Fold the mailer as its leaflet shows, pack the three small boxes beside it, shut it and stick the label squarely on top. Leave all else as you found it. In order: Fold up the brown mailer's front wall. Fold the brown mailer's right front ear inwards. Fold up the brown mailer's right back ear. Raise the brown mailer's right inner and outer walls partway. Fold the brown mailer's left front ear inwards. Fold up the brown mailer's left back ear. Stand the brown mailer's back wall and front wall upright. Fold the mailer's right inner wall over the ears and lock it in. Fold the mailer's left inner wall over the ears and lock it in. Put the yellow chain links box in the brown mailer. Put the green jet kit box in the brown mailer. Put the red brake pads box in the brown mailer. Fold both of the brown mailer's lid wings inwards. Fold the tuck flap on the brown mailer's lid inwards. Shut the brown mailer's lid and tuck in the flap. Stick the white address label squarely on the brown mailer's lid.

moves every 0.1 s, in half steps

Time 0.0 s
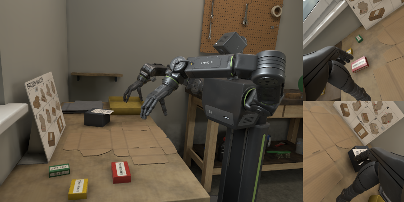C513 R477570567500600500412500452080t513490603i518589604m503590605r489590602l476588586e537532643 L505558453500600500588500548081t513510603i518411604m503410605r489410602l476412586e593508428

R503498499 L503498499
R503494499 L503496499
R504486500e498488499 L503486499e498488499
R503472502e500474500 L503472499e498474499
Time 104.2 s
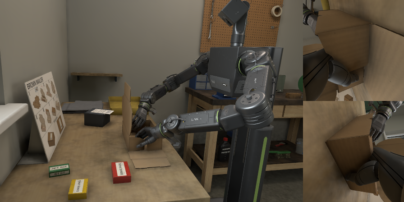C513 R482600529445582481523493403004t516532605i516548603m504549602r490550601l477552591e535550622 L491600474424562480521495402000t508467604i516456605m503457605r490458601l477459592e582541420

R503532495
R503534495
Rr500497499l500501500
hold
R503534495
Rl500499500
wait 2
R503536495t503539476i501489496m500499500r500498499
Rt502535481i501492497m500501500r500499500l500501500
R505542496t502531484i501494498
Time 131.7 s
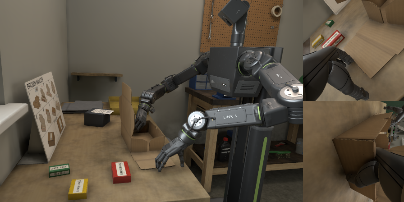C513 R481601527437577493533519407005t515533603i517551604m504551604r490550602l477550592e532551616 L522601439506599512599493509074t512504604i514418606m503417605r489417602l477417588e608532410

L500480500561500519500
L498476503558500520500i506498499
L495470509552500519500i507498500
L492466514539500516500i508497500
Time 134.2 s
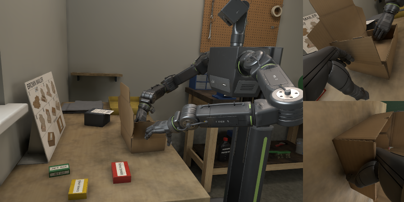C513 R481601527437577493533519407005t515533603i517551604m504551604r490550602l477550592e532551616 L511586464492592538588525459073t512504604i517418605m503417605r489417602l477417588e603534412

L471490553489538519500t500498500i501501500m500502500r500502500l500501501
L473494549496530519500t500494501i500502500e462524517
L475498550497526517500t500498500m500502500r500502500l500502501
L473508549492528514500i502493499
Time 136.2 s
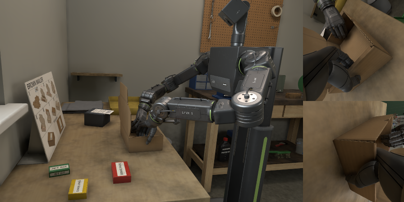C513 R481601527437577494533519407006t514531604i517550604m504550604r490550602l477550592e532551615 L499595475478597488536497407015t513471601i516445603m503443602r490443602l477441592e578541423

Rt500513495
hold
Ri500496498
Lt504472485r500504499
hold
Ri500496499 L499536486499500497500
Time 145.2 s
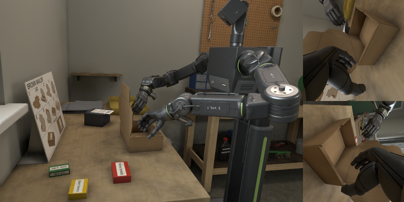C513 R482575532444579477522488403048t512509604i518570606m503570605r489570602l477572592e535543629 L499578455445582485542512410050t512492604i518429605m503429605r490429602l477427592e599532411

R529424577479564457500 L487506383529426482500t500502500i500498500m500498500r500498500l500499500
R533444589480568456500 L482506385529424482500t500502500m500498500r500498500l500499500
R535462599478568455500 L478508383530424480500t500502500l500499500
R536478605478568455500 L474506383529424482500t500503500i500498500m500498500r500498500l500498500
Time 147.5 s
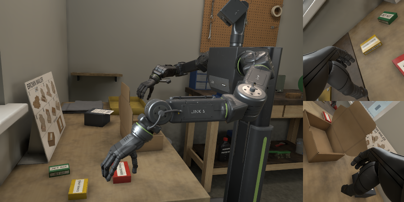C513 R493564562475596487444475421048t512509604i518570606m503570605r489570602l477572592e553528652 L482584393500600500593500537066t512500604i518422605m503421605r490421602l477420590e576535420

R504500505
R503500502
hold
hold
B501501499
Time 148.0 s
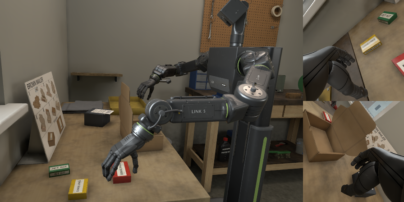C513 R493564562475596487444475421048t512509604i518570606m503570605r489570602l477572592e554528652 L483584393500600500593500537066t512500604i518422605m503421605r490421602l477420590e577535420

B505508489
B512521472
B520533454
B524539446
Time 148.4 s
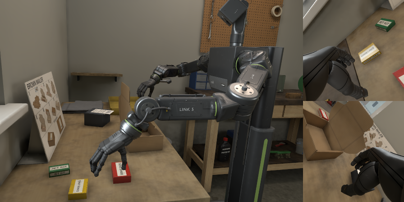C513 R493564564474596488439474425048t512509604i518570606m503570605r489570602l477572592e559528648 L471583396500600499595500530066t512500604i518422605m503421605r490421602l477420590e566535415

B523537449
B516528463
R507498509 B507513482
hold
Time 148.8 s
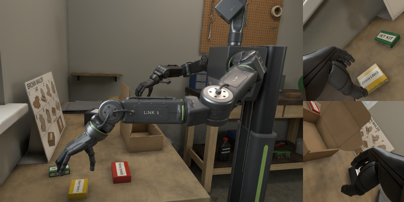C513 R491564562474596492431475432048t512509604i518570606m503570605r489570602l477572592e567527641 L450585398500600500598499520066t512500604i518422605m503421605r490421602l477420590e549534408

hold
hold
hold
hold
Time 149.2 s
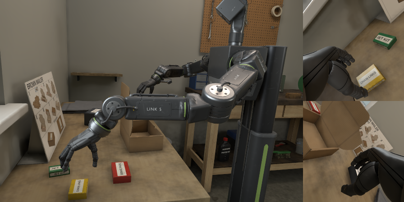C513 R492564564473596491431475432048t512509604i518570606m503570605r489570602l477572592e567528641 L452584400500600500598500520066t512500604i518422605m503421605r490421602l477420590e549535409

hold
hold
hold
hold
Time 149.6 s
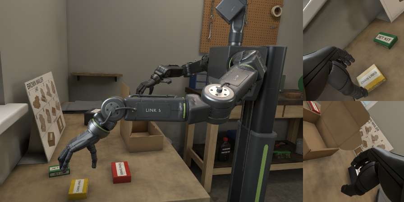C513 R492564564473596491431475432048t512509604i518570606m503570605r489570602l477572592e567527641 L451584399500600500598500520066t512500604i518422605m503421605r490421602l477420590e549535409

hold
hold
L500526500
L497554501
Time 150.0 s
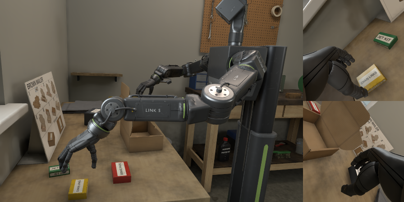C513 R492564564473596491431475432048t512509604i518570606m503570605r489570602l477572592e567528641 L451585399500600500598500520066t512500604i518422605m503421605r490421602l477420590e549535409

L496580502500502500500
L496588502
L499578502
L502562501t500496500i500504500m500503500r500503500l500502501
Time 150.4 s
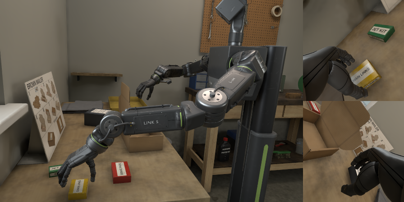C513 R492564564473596491431475432048t512509604i518570606m503570605r489570602l477572592e567528641 L450597399500600500598500519066t512500604i518422605m503421605r490421602l477420590e546539414

L503538499t500494500i500506500m500505500r500505500l500504502
L503520499t500494500i500506500m500505500l500505502
Lt500494500i500506500m500505500r500505500l500504501
L502502501t500495500i500506500m500505500r500505500l500505500
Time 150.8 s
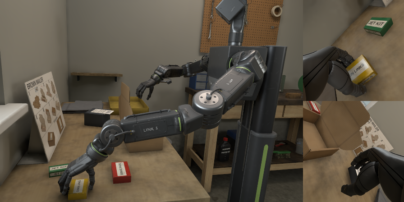C513 R492564564473596491431475432048t512509604i518570606m503570605r489570602l477572592e567527641 L450602399500600500598500519053t512494604i518428605m503427605r490426602l477425592e545541416

Lt500495500i500506500m500505500r500505500l500504500
Lt500495500i500505500m500505500r500505500l500504500
Lt501500500i500499500m500505500r500505500l500505500
Lt500499500i500501500m500501500r500505500l500505500
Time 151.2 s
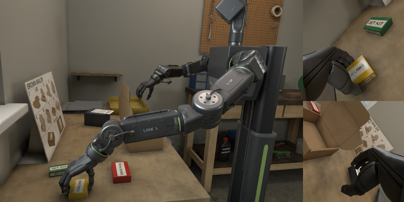C513 R492564564473596491431475432048t512509604i518570606m503570605r489570602l477572592e567527641 L450602399500600500598500519047t512492604i518432605m503432605r490432602l477431592e545541416

Lt500494500i500503500r499500500l500504500
L502494501t500488500i500506500m500501500r500501500
L502474501t500485499i500506500m500503500
L503450499m500503499
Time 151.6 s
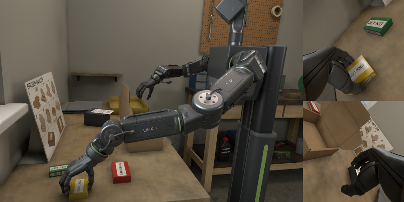C513 R492564564473596491431475432048t512509604i518570606m503570605r489570602l477572592e567528641 L450602399500600500598500519046t513490605i518432605m503432606r489433602l477434592e545541416

L503430499i500507499m500504499
L504422500t499487498i500508499
L503440502
Li500507499
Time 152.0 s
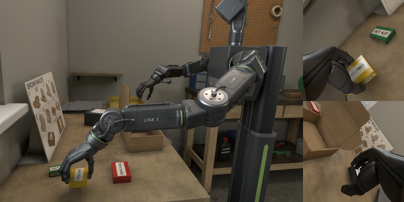C513 R492564564473596491431475432048t512509604i518570606m503570605r489570602l477572592e567527641 L450593399500600500598500519045t513490605i518432605m503432605r489433602l477434592e547538412

L502484501
hold
hold
hold
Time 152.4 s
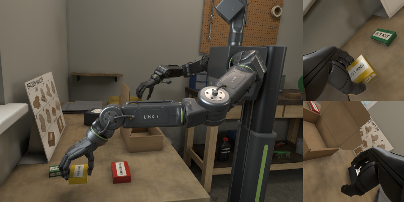C513 R492564564473596491431475432048t512509604i518570606m503570605r489570602l477572592e567528641 L450590399500600500598500519045t513490604i518433605m503432605r489433602l477434592e547537411

L544478528500498500500
L588462559500496500500
L630456590500494500500e621480413
L652462612t498487499e618472421
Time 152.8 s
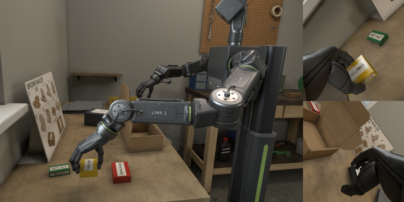C513 R492564564474596491431475432048t512509604i518570606m503570605r489570602l477572592e567527641 L459586405500600499598501521045t513490604i518433605m503432605r489433602l477434592e557536404

L655472631501494498500e603472440
L651482642501494498500e578476458
L640486652
L631488656503494499500
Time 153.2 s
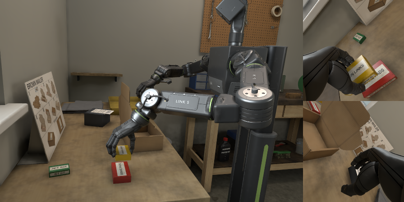C513 R492564564474596491431475432048t512509604i518570606m503570605r489570602l477572592e567528641 L481582425499600499597501524045t512491605i518433605m503433605r489433602l477434592e571532396

L608488644
L583488623503494499500
L563490606e471518518
L551492599e445482514
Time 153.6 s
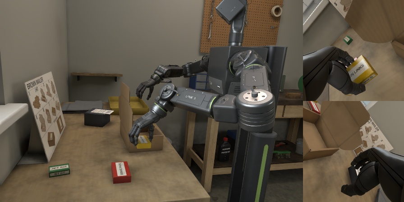C513 R492564564473596491431475432048t512509604i518570606m503570605r489570602l477572592e567528641 L495581446499600500596501526045t512491605i518433605m503433605r489433602l477434592e571535397

L542494599501498498500e413432514
L536494597501498498500e387394522
L530494594501496498500e371370538
L528494591e367366561
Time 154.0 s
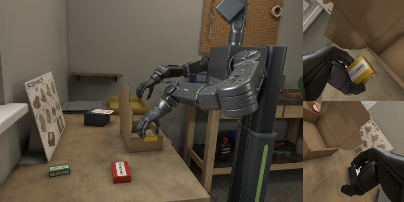C513 R492564564473596492431475432048t512509604i518570606m503570605r489570602l477572592e567528641 L501580462499600501596501527045t512491605i518433605m503433605r489433602l477434592e557524400

Re500502500 L519496611499496497500e345362606
L508500637498496499500e334370660
L497510635e353392676
L488524611e391428661
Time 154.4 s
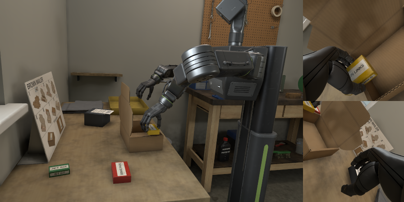C513 R492564564473596492431475432048t512509604i518570606m503570605r489570602l477572592e567528641 L503581481500600501596500529045t512491605i518433605m503433605r489433602l477434592e533505419

L489544570e432460624
L495564536e455490592
L499580513500500500500e471522562
L501586503t500486499m500503500e480544542
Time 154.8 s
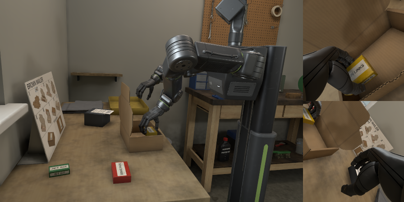C513 R492564564473596491431475432048t512509604i518570606m503570605r489570602l477572592e567528641 L501589490500600500596500530045t512491605i518433605m503433605r489433602l477434592e524501435

L502578501
L501562498t500488499i499505500m500502500
L503542499t500495500i500502500m500501500r500501500l500501500
Lt500501500i501500500m500500499r500499500l500499500
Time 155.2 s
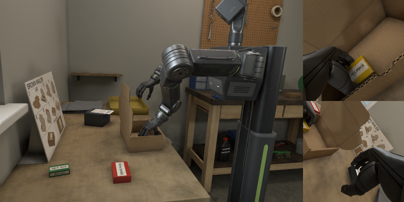C513 R492564564473596491431475432048t512509604i518570606m503570605r489570602l477572592e567528641 L501600490500600500596500530046t512491605i517432605m503432606r489433602l477434592e522508439

L504510498t500501500i500499500m500499500
Lt500502500i500498500m500498500r500498500l500498500
Lt500502500i500498500m500497500r500497500l500497500
L501500498t500504500i500496500m500496500r500495500l500496500
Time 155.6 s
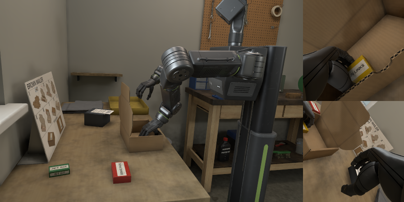C513 R492564564473596491431475432048t512509604i518570606m503570605r489570602l477572592e567528641 L501601490500600500596500529051t512493605i518430605m503430605r489431603l477432592e522509439

Lt500503500m500496500r500495500l500494500
Lt500501500
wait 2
Ll500499500
L502498497
Lt500501499l500499500
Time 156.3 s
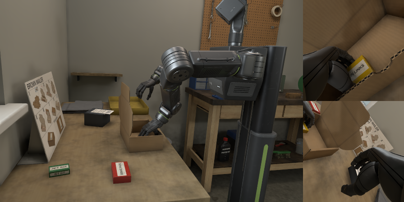C513 R492564564473596491431475432048t512509604i518570606m503570605r489570602l477572592e567528641 L501602490500600500596500529056t512495605i518427605m503426605r489426603l477425592e522509439

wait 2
Lt500501500
L503500499
hold
L505478496
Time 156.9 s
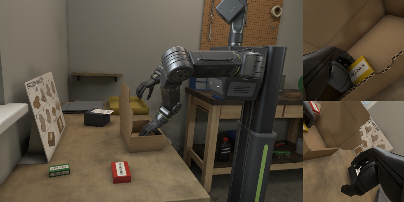C513 R492564564473596491431475432048t512509604i518570606m503570605r489570602l477572592e567528641 L501601490500600500596500529056t512495604i518427605m503426605r489426603l477425592e522509438

L506426490e510444478
L510370478e525404457
L514336460e547374432
L517328436498504499500e574370406
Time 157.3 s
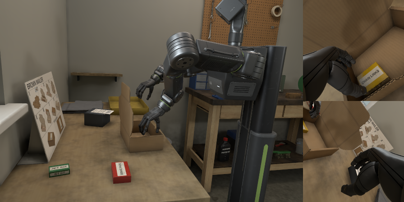C513 R492564564473596491431475432048t512509604i518570606m503570605r489570602l477572592e567528641 L502584486500600500596500530056t512496604i518427605m503426605r489426603l477425592e525498433

L515338404495514501500t500499500i500499500e607380382
L505356377492528502500e642408356
L494386353486544504500l500499500e675470332
L480418337484554504500e695542327
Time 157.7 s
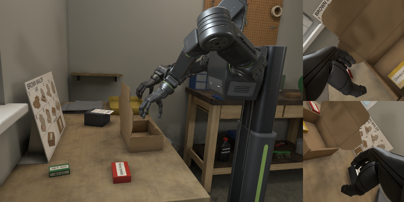C513 R492564564473596491431475432048t512509604i518570606m503570605r489570602l477572592e567528641 L502562468498600496599502515056t512495604i518426605m503426605r489426603l477425592e544483413

L468452326483560506500e700600346
L456478319482562508500t501500500e683620385
L446504315480562507500e651612424
L440522314479562508500e609590457
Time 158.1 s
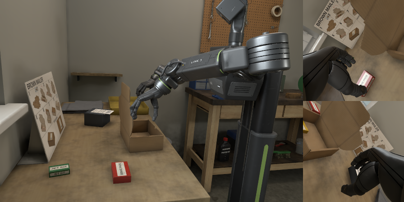C513 R492564564473596491431475432048t512509604i518570606m503570605r489570602l477572592e567528641 L495559441494599489598504482056t513495604i518426605m503426605r489426603l477425592e572498392

L434538320479562508500e566560478
L430552322479562508500t500501500i500499500m500499500r500499500
L426562329479562508500
L423572334478562510500
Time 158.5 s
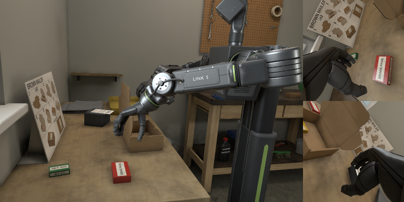C513 R492564564473596491431475432048t512509604i518570606m503570605r489570602l477572592e567528641 L484567414486598483587503451057t513496604i518426605m503426605r489425603l477425592e579505390

L421582342478562510500
L425586359480558511500
L438582392483550509500
L457568431488538509500
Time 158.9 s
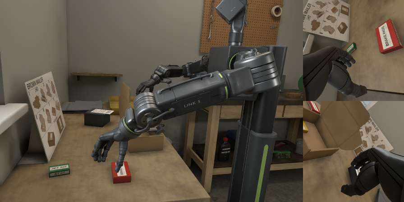C513 R492564564473596491431475432048t512509604i518570606m503570605r489570602l477572592e567528641 L474578394478595479571501430058t513496604i518426605m503426605r489425603l477425592e567510393

L475546467
hold
hold
hold
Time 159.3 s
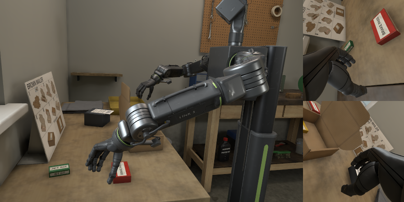C513 R492564564473596491431475432048t512509604i518570606m503570605r489570602l477572592e567528641 L471584389473594478564500423058t513496604i518426605m503426605r489425603l477425592e562514395

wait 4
L502498504
hold
hold
hold
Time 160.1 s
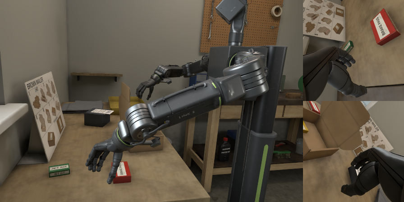C513 R492564564473596491431475432048t512509604i518570606m503570605r489570602l477572592e567528641 L471584390473594478564500423058t513496604i518426605m503426605r489425603l477425592e562514395

B501500497
B506502485
B514505467
B522508450
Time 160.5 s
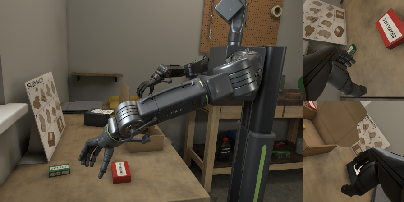C513 R492564569473596493427475436048t512509604i518570606m503570605r489570602l477572592e570528642 L460584397472594480559501419058t513496604i518426605m503426605r489425603l477425592e554515397

L495502501 B526510440
B527510438
B524508444
B518506458
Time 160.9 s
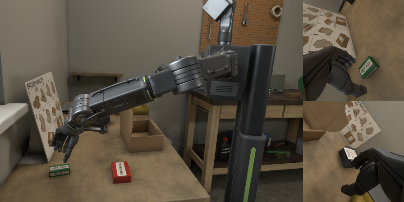C513 R490565584472596498417475449048t512509604i518570606m503570605r489570602l477572592e581528643 L431585419469594485545500411058t513496604i518426605m503426605r489425603l477425592e524514404

B509503478
hold
hold
hold
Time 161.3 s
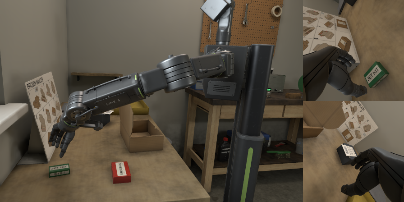C513 R492564586472596498417475451048t512509604i518570606m503570605r489570602l477572592e584527643 L428584423469594486543500410058t513496604i518426605m503426605r489425603l477425592e518514406

hold
hold
hold
hold
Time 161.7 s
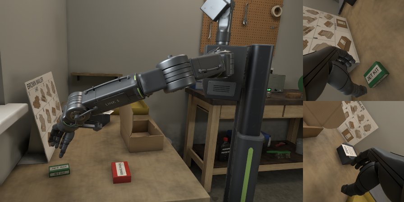C513 R491564586472596498416475451048t512509604i518570606m503570605r489570602l477572592e583528643 L428584423469594486543500410058t513496604i518426605m503426605r489425603l477425592e518514406

hold
L499524502
L493552505500498500500
L490578506500496500500
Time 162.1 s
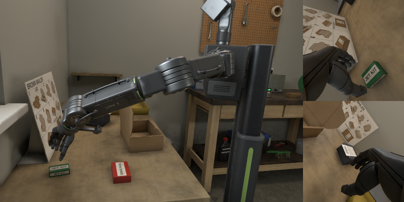C513 R491564586472596498416475451048t512509604i518570606m503570605r489570602l477572592e583528643 L427588424469594486543500410058t513496604i518426605m503426605r489425603l477425592e517516407

L493584505
L498576503
L502558501t500496500i500503500m500503500r500502500l500503500
L503538499500498500500t500494500i500505500m500505500r500504500l500505500
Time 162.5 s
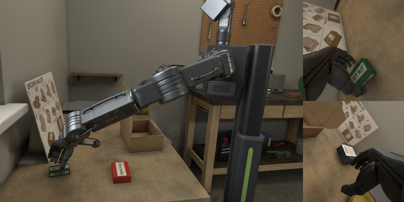C513 R491564586472596498416475451048t512509604i518570606m503570605r489570602l477572592e583528643 L426600424469594485544500410055t513494604i518427605m503427605r489426603l477427592e514523411

Li500505500m500505500r500504500l500504500
Lt500495500i500505500m500505500r500505500l500500499
Lt500495500i500505500m500505500r500505500l499498498
Li500505500m500505500r500505500
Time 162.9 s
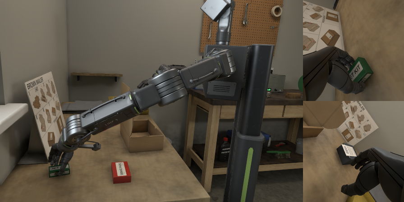C513 R491564586472596498416475451048t512509604i518570606m503570605r489570602l477572592e583528643 L426601424470594485545500411042t513488604i518434605m503433605r489432603l477431593e513525412

Lt500496500i500505500m500505500r500505500l499494498
Lt500501500i500505500m500503500r500505500
Lt500498500i500501500m500501500r500506500l500501500
Lt500492499i500502499m500501499l500502500
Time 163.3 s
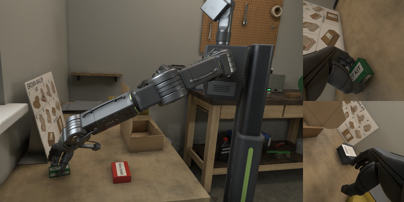C513 R491564586472596498416475451048t512509604i518570606m503570605r489570602l477572592e583528643 L426601424470594485545500411040t513489604i518436605m503436606r489438603l477428592e513525412

L502494501t501486498i500503499m500502499r500502499
L502474501i500504499r500502499l500501500
L502450501t500487498i500506499m500504499
L503430499
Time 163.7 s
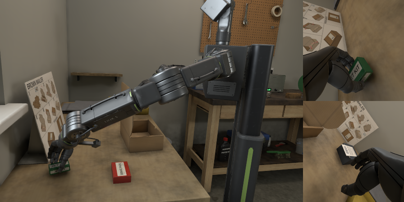C513 R491564586472596498416475451048t512509604i518570606m503570605r489570602l477572592e583528643 L426598424469594485545500411038t514486604i518436605m503435605r489438602l477429592e514523411

L506416501m500505499l500501500
L524390514500510500500l500501500
L546362532500520500500l500501500
L573348550500528500500
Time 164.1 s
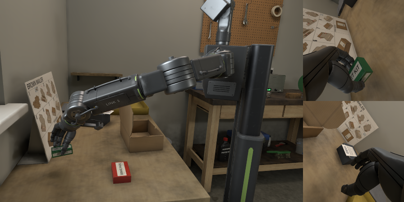C513 R491564586472596498416475451048t512509604i518570606m503570605r489570602l477572592e583528643 L428584425469594486542500409037t513486604i518436605m503435605r489439602l477430592e518515406

L594346565500532500500
L612352575500534500500
L620358580500534500500
L626364586500534500500
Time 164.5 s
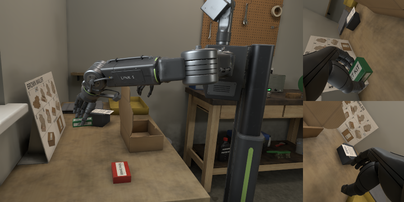C513 R491564586472596498416475451048t512509604i518570606m503570605r489570602l477572592e583528643 L445559438466594492524500403037t513486604i518436605m503435605r489439602l477430592e532508397

L628370587500534500500
L630374590499536497500
L632376591499536497500
L634380592499536497500
